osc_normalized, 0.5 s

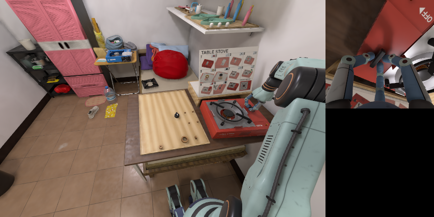R 395 -450 103, 0 -1 -100, 6 100 -1, 19, tips 0 -22 146, 10 10 145, -13 9 144. Base. Camera 58 194 610, 65 -14 -74, -21 -98 0

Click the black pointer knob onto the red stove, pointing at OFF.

[0.067, 0.284, 0.326, -0.138, -0.168, -0.001, 0.50, 0.000, -0.006, 0.001, 0.017, -0.005, 0.004, -0.021, 0.009, 0.006, 0.000, 0.000, 0.000]
